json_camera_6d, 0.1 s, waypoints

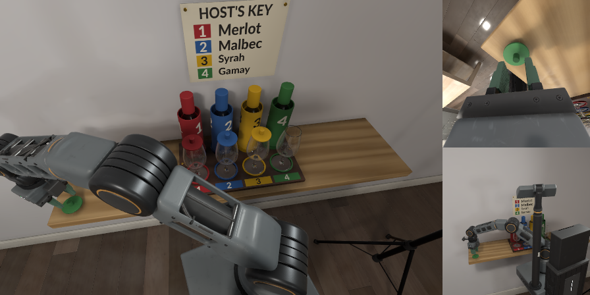R -444 137 575, 0 64 77, 36 -72 60, 32. Base. Camera 592, 0 -64 -77
{"arm": {"position": [-0.444, 0.137, 0.575], "rotation": [-0.934, -0.275, 0.229, 0.357, -0.719, 0.596], "gripper": 0.032}, "base": [0.000, 0.000, 0.000]}

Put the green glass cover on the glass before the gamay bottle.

{"arm": {"position": [-0.444, 0.155, 0.598], "rotation": [-0.933, -0.274, 0.234, 0.360, -0.717, 0.597], "gripper": 0.032}, "base": [0.000, 0.000, 0.000]}
